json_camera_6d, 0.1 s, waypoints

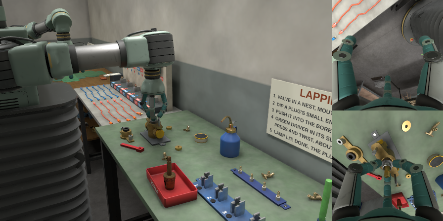R -47 19 1098, 3 95 32, 83 16 -54, 30, tips 0 -24 146, 19 11 147, -21 12 147. L -455 -176 1309, 2 95 32, 43 28 -86, 142, tips 0 82 147, 71 -41 147, -71 -41 147. Base. Camera 468, -3 -95 -32
{"right": {"position": [-0.047, 0.019, 1.098], "rotation": [0.560, -0.281, 0.779, 0.828, 0.161, -0.537], "gripper": 0.030, "thumb": [0.000, -0.024, 0.146], "index": [0.019, 0.011, 0.147], "middle": [-0.021, 0.012, 0.147]}, "left": {"position": [-0.455, -0.176, 1.309], "rotation": [0.901, -0.159, 0.403, 0.432, 0.280, -0.857], "gripper": 0.142, "thumb": [0.000, 0.082, 0.147], "index": [0.071, -0.041, 0.147], "middle": [-0.071, -0.041, 0.147]}, "base": [0.000, 0.000, 0.000]}

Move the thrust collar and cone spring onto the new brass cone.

{"right": {"position": [-0.048, -0.019, 1.085], "rotation": [0.551, -0.283, 0.785, 0.834, 0.159, -0.528], "gripper": 0.050, "thumb": [0.000, -0.034, 0.146], "index": [0.030, 0.018, 0.147], "middle": [-0.030, 0.017, 0.147]}, "left": {"position": [-0.455, -0.176, 1.308], "rotation": [0.901, -0.161, 0.402, 0.432, 0.281, -0.857], "gripper": 0.142, "thumb": [0.000, 0.082, 0.147], "index": [0.071, -0.041, 0.147], "middle": [-0.071, -0.041, 0.147]}, "base": [0.000, 0.000, 0.000]}
